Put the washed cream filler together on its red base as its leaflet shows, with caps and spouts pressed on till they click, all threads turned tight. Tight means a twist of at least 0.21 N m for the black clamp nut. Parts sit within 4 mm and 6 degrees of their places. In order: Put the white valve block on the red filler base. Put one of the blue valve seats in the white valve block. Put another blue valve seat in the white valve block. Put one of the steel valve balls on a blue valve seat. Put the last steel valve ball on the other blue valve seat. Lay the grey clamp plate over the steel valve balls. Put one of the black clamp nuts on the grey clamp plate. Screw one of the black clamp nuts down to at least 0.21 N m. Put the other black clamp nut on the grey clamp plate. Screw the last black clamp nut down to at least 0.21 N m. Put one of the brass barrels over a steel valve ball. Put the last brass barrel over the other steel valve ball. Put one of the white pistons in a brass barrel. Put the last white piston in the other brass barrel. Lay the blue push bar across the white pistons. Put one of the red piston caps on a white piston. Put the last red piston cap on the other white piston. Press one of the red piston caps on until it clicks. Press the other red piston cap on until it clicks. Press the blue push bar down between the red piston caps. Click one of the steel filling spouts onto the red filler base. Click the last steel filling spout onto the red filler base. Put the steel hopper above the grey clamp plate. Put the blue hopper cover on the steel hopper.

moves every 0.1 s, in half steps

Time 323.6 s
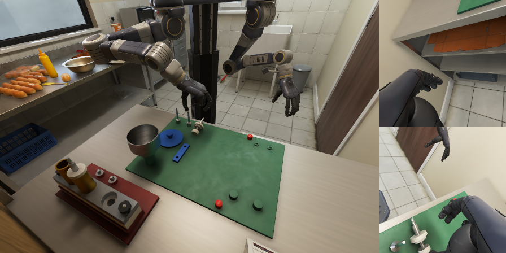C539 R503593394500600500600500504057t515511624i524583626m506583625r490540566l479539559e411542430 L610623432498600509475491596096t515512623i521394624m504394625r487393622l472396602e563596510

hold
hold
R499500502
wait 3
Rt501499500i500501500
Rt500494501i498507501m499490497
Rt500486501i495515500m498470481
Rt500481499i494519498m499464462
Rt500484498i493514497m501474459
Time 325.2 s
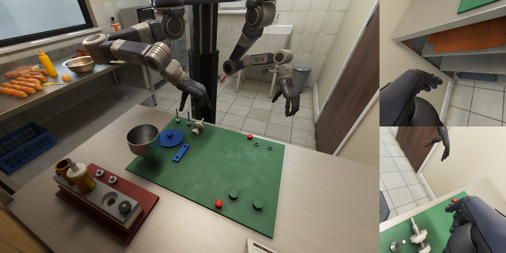C539 R502593394500600500600500504071t515488623i515606624m506543575r490540566l479539559e411542430 L610623432498600509475491596096t515512623i521394624m504394625r487393622l472396602e563596510

R501482503500502500500t500511501i499488502
R503474506505508498500t500513501i500488501
R505468507513518498500t500512500i500488500
R507470508516524495500t500512500i500489500
R509478509519526494500t500512500i500488500
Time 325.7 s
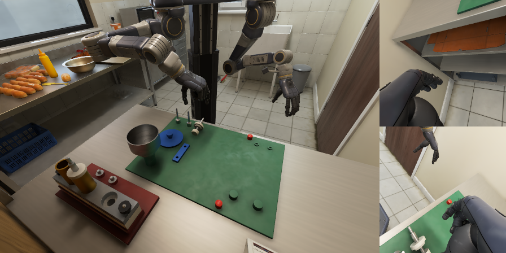C539 R504586396503600509599498490041t515508624i515585626m506543574r490540566l479539559e410540430 L610623432498600509475491596096t515512623i521394624m504394625r487393622l472396602e563596510

R509488509521528495500t500513500i500489500e494490508
R509494509520528497500t500511500i500488500
R508502511518528496500t500509500i500489500
R508512511519528494500t500508500i500494500
R507530508518526496500t500502500i500496500
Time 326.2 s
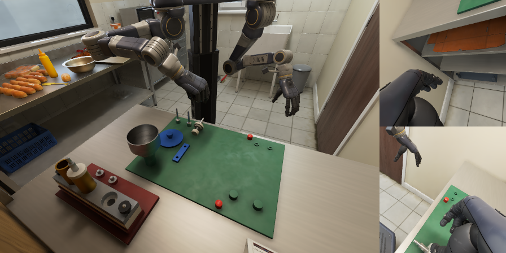C539 R506587399512596526593498463019t515523625i515571626m506543574r490540566l479539559e409540433 L610623432498600509475491596096t515512623i521394624m504394625r487393622l472396602e563596510

R505550507515522497500t500503500e501520512
R505562507511518497500t501503499i501493499e501526514
R503566506505510498500t500502500i500499500e503530511
R500558504502504501500
R499540502
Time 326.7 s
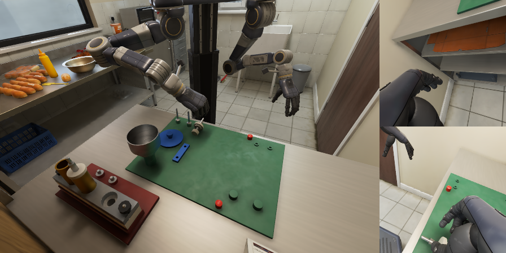C539 R507603400517593532588500453016t515525624i515568626m506543574r490540566l479539559e410547436 L610623432498600509475491596096t515512623i521394624m504394625r487393622l472396602e563596510

R502522501
R501508503
hold
hold
R501510503
